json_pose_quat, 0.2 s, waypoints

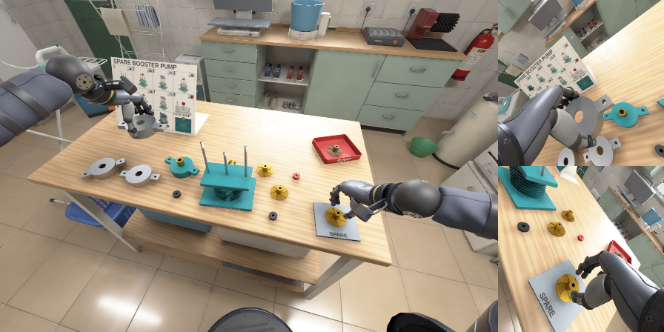R 399 -319 65, 0 0 -100, 97 25 0, 32, tips 15 23 125, 24 70 125, 7 70 125, -10 40 66, -21 39 60. L 668 266 222, 0 0 -100, -97 24 0, 81, tips 15 -1 124, 21 -97 125, 4 -98 125, -13 -94 122, -28 -93 107. Base. Head -6 48. Camera 129 -9 586, 67 -7 -74, -11 -99 0
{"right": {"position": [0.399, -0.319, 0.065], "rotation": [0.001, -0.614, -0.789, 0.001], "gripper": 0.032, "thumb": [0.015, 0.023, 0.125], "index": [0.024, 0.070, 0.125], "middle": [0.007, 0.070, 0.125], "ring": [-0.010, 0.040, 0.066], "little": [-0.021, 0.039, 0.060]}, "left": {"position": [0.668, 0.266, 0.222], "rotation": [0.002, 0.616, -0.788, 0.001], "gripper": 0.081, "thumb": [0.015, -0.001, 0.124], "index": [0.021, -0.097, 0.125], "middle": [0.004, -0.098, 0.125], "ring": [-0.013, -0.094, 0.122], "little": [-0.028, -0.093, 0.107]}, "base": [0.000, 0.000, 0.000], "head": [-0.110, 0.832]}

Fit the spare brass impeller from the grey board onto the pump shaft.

{"right": {"position": [0.399, -0.320, 0.051], "little": [-0.022, 0.039, 0.059]}, "left": {"position": [0.668, 0.266, 0.223], "gripper": 0.067, "thumb": [0.016, -0.034, 0.121], "index": [0.019, -0.076, 0.126], "middle": [0.004, -0.088, 0.125], "ring": [-0.011, -0.088, 0.121]}}
